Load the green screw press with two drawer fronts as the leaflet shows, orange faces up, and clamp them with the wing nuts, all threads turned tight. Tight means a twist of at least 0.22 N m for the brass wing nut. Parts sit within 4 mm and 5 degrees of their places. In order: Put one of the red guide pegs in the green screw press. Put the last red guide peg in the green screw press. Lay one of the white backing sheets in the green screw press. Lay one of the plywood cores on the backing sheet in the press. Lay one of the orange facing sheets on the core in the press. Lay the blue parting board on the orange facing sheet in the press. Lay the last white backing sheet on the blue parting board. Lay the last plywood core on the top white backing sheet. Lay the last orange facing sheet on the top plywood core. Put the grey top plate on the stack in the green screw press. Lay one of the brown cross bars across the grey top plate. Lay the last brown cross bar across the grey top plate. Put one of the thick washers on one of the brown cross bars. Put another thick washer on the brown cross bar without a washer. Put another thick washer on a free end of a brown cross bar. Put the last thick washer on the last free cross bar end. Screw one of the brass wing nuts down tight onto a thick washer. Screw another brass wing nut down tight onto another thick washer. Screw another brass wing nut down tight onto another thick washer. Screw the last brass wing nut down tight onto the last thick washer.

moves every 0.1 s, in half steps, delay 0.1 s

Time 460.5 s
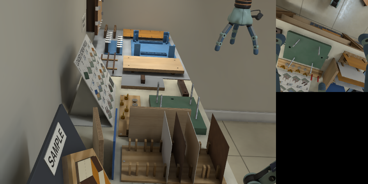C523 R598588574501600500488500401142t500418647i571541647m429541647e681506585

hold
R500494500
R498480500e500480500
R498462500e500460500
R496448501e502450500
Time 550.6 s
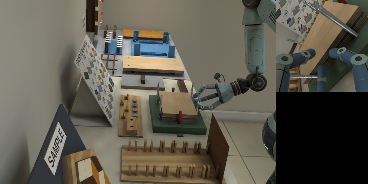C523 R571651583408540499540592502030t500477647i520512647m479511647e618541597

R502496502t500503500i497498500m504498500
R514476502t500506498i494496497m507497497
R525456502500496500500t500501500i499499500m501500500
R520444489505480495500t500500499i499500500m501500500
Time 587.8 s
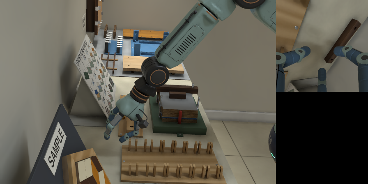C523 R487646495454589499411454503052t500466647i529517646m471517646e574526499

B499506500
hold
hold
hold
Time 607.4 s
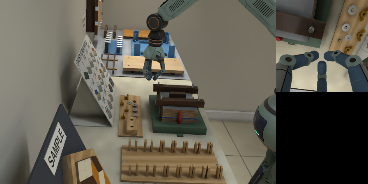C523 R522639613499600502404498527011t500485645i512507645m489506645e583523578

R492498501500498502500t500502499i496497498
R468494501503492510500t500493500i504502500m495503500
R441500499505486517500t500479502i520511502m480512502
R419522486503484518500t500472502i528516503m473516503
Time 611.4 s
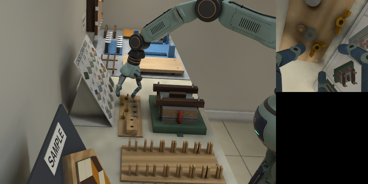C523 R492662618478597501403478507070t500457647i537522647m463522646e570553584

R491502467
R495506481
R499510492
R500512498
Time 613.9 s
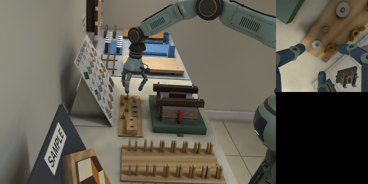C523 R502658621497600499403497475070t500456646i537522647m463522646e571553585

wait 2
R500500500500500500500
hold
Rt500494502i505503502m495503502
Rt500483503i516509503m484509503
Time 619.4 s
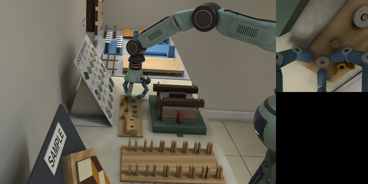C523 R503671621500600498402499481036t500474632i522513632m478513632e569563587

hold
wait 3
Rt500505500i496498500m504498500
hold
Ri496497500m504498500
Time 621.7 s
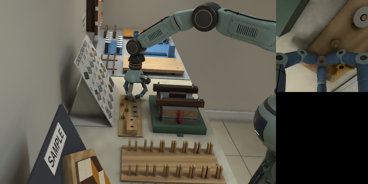C523 R503670621500600498402499481019t500482632i514509632m485508632e569563587

R500484500
R500478500
R500476500
R502474500
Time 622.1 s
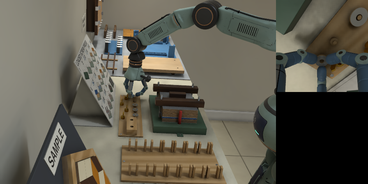C523 R503667621500600498402499481018t500482632i514509633m485508632e569560586

R506466499500502500500
R525448494500506500500
R549430488500510500500i496496497m505499497
R568418483498512500500
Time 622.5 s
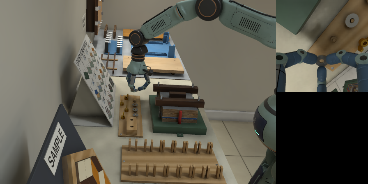C523 R509656620499600498401499485018t500482632i514508633m485508632e573546585

R580420480498512498500
R589424476497512496500
R597428473497514496500
R600440468497516496500
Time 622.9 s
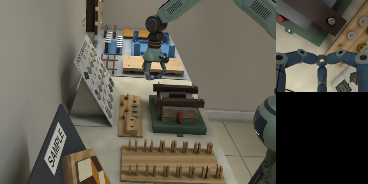C523 R530637614499600497400499496018t500482632i515508633m486509632e586522580

R606454466497514496500m504498498
R614466462499514496500
R617476460499516496500
R615482458499518496500
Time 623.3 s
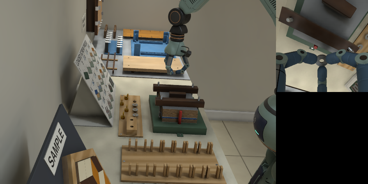C523 R552631607500600497400500506018t500482632i515508633m486509632e601506574

R605486462500516498500
R569504475500512500500
R533520489502508502500
R510518497
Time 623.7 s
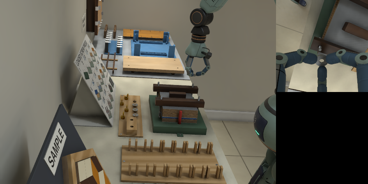C523 R568632601499600498401499515018t500482632i515508633m486509632e609499570

hold
R500502500m503497498
hold
hold
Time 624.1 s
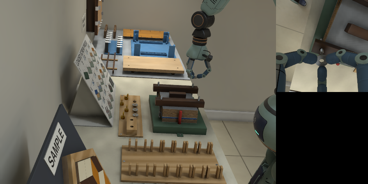C523 R568632601499600498401499515018t500482632i514508633m485508632e609499570

hold
R498514500
R498528500498500502500
R498530502
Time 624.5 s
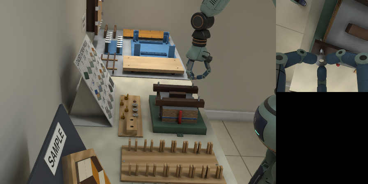C523 R568635601499600497401499515018t500482632i514508633m485508632e607501572

R498522502500500502500
R498518500
R500516498
R500516500
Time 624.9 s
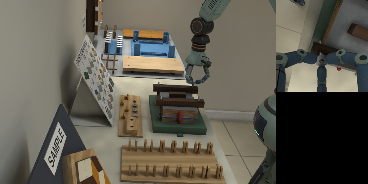C523 R567640601498600498401498515018t500482632i514508633m485508632e604503574

R500514500
R500514500
R502514500
R500510500
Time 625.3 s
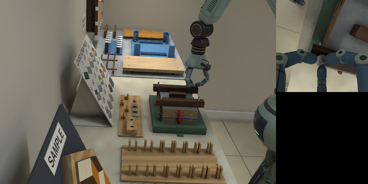C523 R567643601498600498401498515018t500482632i514508633m485508632e602505575

hold
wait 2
Rt500502499i498498499m501499499
Rt500501500i499500500m501500500
Rt500498500i502501500m498501500
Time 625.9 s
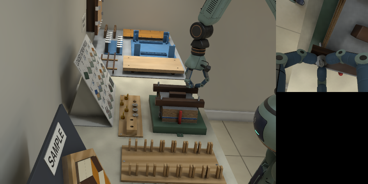C523 R567643601498600498401498515018t500482632i514508633m485508632e602505575

Rt500495500i504502500m496502500
Rt500489501i511506500m490506500
Rt500490501i511506500m490506500
Rt500493500i508505500
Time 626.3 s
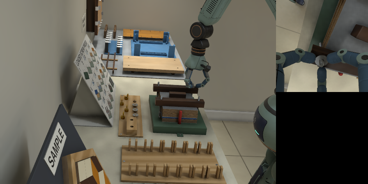C523 R567643601498600498401498515032t500474633i520511633m480511632e602505575

hold
hold
hold
R500474500
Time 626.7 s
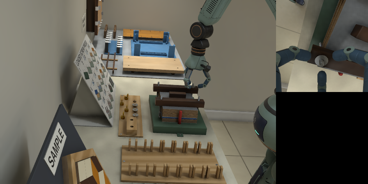C523 R567643601498600497401498515044t500470633i526515633m474515632e602505575

R500450500
R502442500
R500450500
R498470500
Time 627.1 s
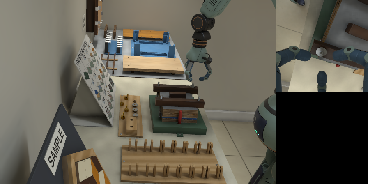C523 R567631601497600498401498515044t500470633i526515633m474515632e609499570

hold
hold
Rm500500501
Rt500494505i505504505m494503506
Rt500479514i519512514m481511514
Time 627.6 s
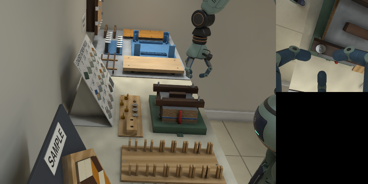C523 R567631601498600498401498515046t500469634i527515634m473515634e609499570

Rt500464515i531518515m470518515
Rt500456508i535520509m465520509
Rt500468501i525514502
Ri517510498m483510498
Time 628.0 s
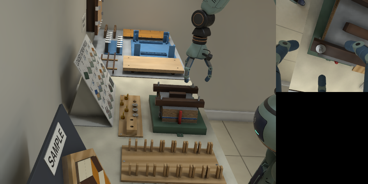C523 R567631601498600498401498515122t500429649i559534649m441534649e609499570

hold
hold
hold
R474494500500496502500t500505500i495497500m505497500
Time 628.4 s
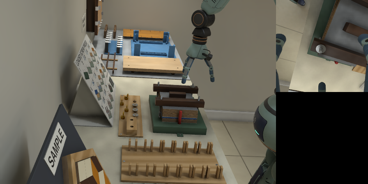C523 R567631601498600498401498515142t500418647i571541647m430541647e609499570

R443490501500492502500t500513500i490494500m510494500
R411490499500488502500i490494500m510494500
R388492497502488502500t500509499i491495499m509495499
R378494496503488504500t500506499i491495499m509495499
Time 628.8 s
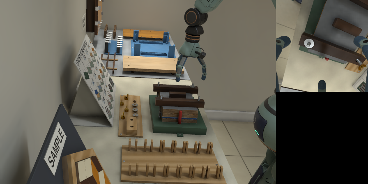C523 R553629601497600498400497509124t500430647i561535647m440535647e602503570

R380498494503488506500t500505500i490494500m509495500
R378504494505488507500t500505500i490494500m510494500
R380514494505490505500t500506500i489494500m511494500
R388540493503492504500t500508500i490494500m510494500
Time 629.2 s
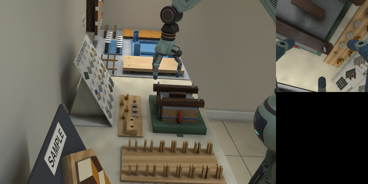C523 R526629600494600501400494500102t500437647i549529647m450529647e589514570

R400566493502494502500t500508500i490494500m510494500
R424588493502498498500t500509500i490494500m510494500
R449596496499500496500t500509500i490494500m510494500
R477584497499502494500t500509500i490494500m510494500
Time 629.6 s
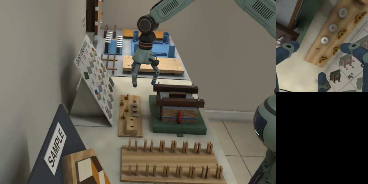C523 R507644598496600501400496496078t500447647i538522647m462522647e574533572

R498562500499504494500t500511500i490494500m510494500
R504532501497502496500t500512500i490494500m510494500
Rt500512500i496498500m505497500
Rt500512500i496498500m504498500
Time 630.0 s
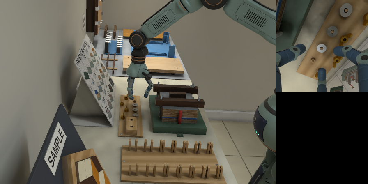C523 R506655598500600500400500498049t500462647i526515647m474515647e570540573

Rt500506500i499499500
Rt500508497i486492495m514492495
Rt500505500i499499500m501499500
R500504500t500510497i488493495m512493495
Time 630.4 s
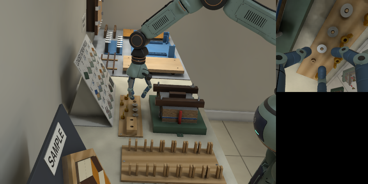C523 R506655598500600500400500498033t500471645i520511645m481511645e570540573

R500524500502500500500t500501501i505503502m494503502
R502544502504500499500t500499501
R500552502m493504503
R500546500
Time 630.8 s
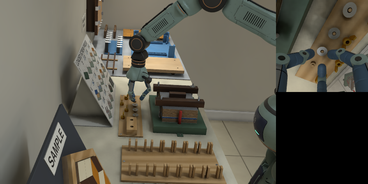C523 R506663599500600501400500498036t500473646i522513646m478513646e568545573

R500528500
R500510500
hold
hold
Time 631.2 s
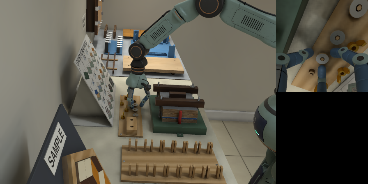C523 R506667599500600501400500498037t500473646i523513646m477513647e567547574

hold
R500502500t500505500i495497500m506497500
Rt500503500i499499500m502499499
Rt500505498i494497498m507496497
Rt500508497i489494495m511493495
Rt500510496i486492494m514492494
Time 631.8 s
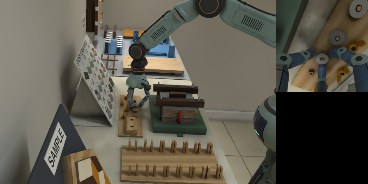C523 R506667599500600501400500498028t500478645i519511645m482510645e567548574

hold
Rm509496496
Rt500506498
R502498500
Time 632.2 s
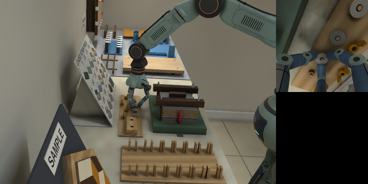C523 R506667599500600501400500498019t500481644i516509644m486507644e567548574

R500492500m509497496
R500472500
R501450494500502502500
R503432465
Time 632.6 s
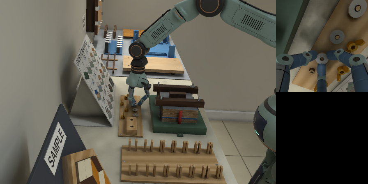C523 R506663599500600501400500498019t500481645i516509644m486507644e569543573

R510424434
R532422420
R555422421500500498500
R569422423497500496500
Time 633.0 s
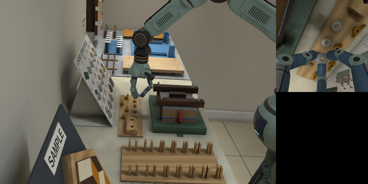C523 R513644583499600502400499499019t500481645i516509644m486508644e577525563

R572426428
R572430430499498496500
R567438437
R546470457
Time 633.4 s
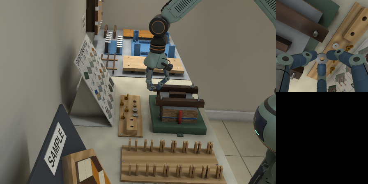C523 R526631569500600502400500498019t500481645i516509644m486508644e591508554

R523506480498500500500
R505516495
hold
hold
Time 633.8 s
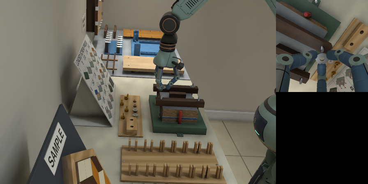C523 R531630565500600501400500498019t500481645i516509644m486508644e592506553

hold
R500516502500500498500
R498530502497500496500
R498532502497500496500
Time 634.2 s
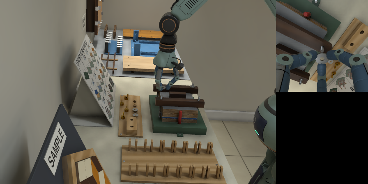C523 R531632565501600501400501498019t500481645i516509644m486508644e590508554

R498526502m509498496
R500520500
R500516500
R500516500
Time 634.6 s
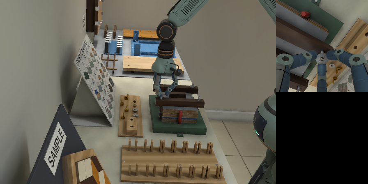C523 R531638566502600500400502498019t500482645i516509645m486508644e587511555

R500516500
hold
hold
hold
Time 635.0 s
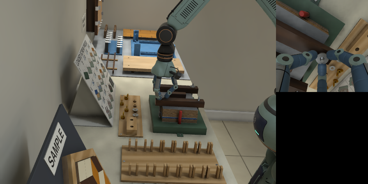C523 R531640566502600500400502498019t500482645i516509645m486508644e586512555

hold
R500500500500500498500t500504498i492496496m507498497
R500498500t500501499i497498499m502499499
Rt500499500i501500500m499500500
Rt500497500i503502500m497502500
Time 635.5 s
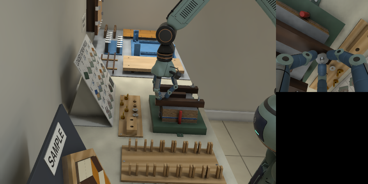C523 R531640566503600500400503498020t500481645i516509645m486508644e586512555

Rt500496500i503502500m497502500
R500496500t500497500
R500478500t500497501i502501501m496502501
R497462505t500497501i503502501m496502501
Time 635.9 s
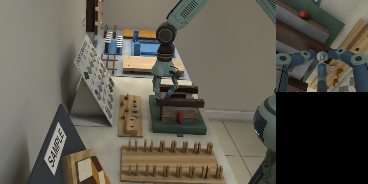C523 R531639566503600500400503498027t500477645i519511645m483510644e587511555

R478472530500502502500t500497501i503502501m495503501
R456498557t500497501i503502501m496502502
R439534564
R432562557500500502500
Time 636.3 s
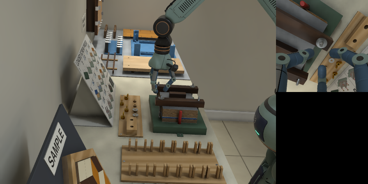C523 R524636574502600500400502499036t500474646i522513646m478513646e583516560

R433576549
R436578544
R449564536
R463546524
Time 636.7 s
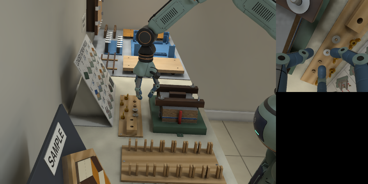C523 R510651584502600499400502499037t500473646i523513646m477513647e572534566

R481524511502498502500
hold
hold
hold
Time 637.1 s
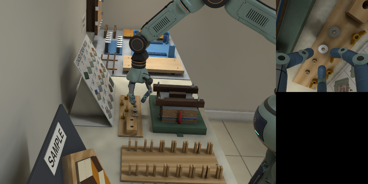C523 R507656586501600500400501498037t500473646i523513646m477513647e570537567

R498524500498500502500
R498546500499500504500
R498552500
R498544500500500502500
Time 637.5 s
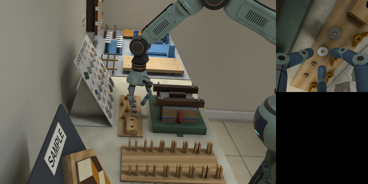C523 R507662586500600500400500498037t500473646i523513646m477513647e568542568

R500526498
hold
hold
hold
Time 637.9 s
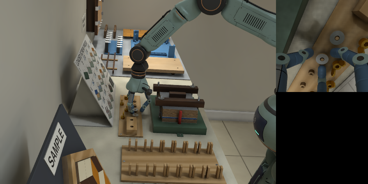C523 R506666586499600500400499498037t500473646i523513646m477513647e567544568

R500502500t500511500i491494500m510494500
Rt500502499i497498499m504498498
R500502500t500503500i497498500m504498500
Rt500498500i496498500m505497500
